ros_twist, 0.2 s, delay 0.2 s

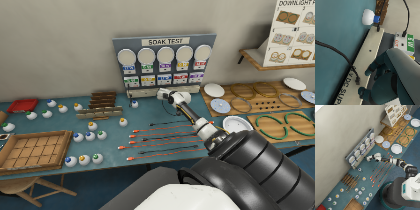R 557 -455 71, 70 -47 -54, 55 83 0, 14, tips 15 27 124, 15 68 125, 6 43 73, -10 41 62, -21 40 57. Base. Head -36 50. Camera 55 -51 717, 52 -38 -77, -59 -81 0

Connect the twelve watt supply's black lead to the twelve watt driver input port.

twist: {linear: {x: -0.115, y: -0.027, z: 0.046}, angular: {x: 0.03, y: 0.16, z: -0.59}}
gripper: {position: 0.013}
thumb: {thumb_x: 0.000, thumb_y: 0.000, thumb_z: 0.000}
index: {index_x: 0.000, index_y: 0.000, index_z: 0.000}
middle: {middle_x: 0.000, middle_y: 0.000, middle_z: 0.000}
ring: {ring_x: 0.000, ring_y: 0.000, ring_z: 0.005}
little: {little_x: -0.002, little_y: 0.000, little_z: 0.009}
cmd_vel: {linear: {x: 0.000, y: 0.000}, angular: {z: 0.00}}
head: {pan: 0.00, tilt: 0.00}
